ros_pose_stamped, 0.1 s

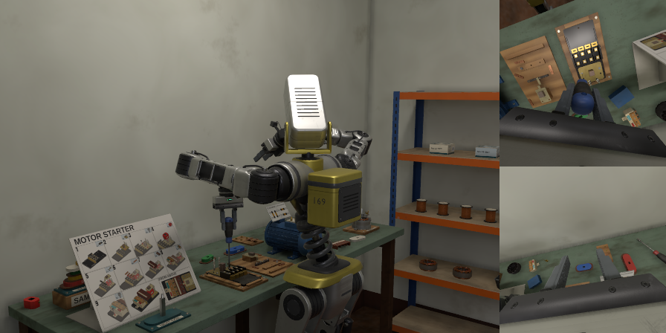R 484 -291 424, 78 0 -62, 0 -100 0, 50. L 412 -11 192, -9 5 -99, 51 86 0, 32. Base. Camera -972 1449 717, 65 -75 -14, -75 -66 0
right_pose: {position: {x: 0.4836, y: -0.2912, z: 0.4243}, orientation: {x: -0.900, y: 0.001, z: -0.435, w: 0.001}}
right_gripper: {position: 0.0504}
left_pose: {position: {x: 0.4119, y: -0.0107, z: 0.1916}, orientation: {x: -0.262, y: -0.964, z: -0.012, w: 0.051}}
left_gripper: {position: 0.0319}
base: {forward: 0.0000, left: 0.0000, turn_left: 0.000}

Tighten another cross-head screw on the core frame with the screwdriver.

right_pose: {position: {x: 0.4841, y: -0.2912, z: 0.4241}, orientation: {x: -0.900, y: 0.001, z: -0.435, w: 0.001}}
left_pose: {position: {x: 0.4123, y: -0.0102, z: 0.1886}, orientation: {x: -0.322, y: -0.945, z: -0.015, w: 0.050}}
left_gripper: {position: 0.0227}
